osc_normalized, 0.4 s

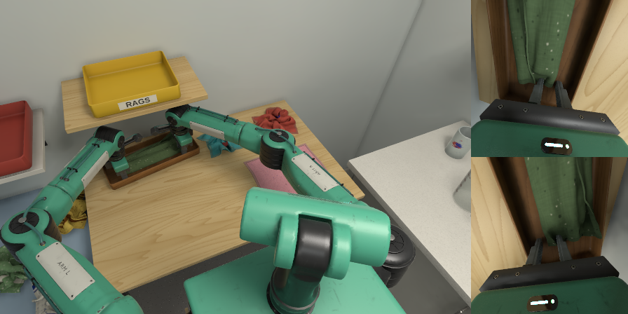R 800 16 21, 16 2 -99, 98 14 16, 29. L 765 254 20, 15 3 -99, -98 -15 -16, 25. Base. Camera -68 157 921, 61 -27 -74, -39 -92 1

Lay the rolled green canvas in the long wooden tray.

[0.017, 0.000, -0.004, -0.005, 0.004, 0.001, 0.57, 0.020, 0.000, -0.004, -0.004, 0.003, -0.001, 0.65, 0.000, 0.000, 0.000]
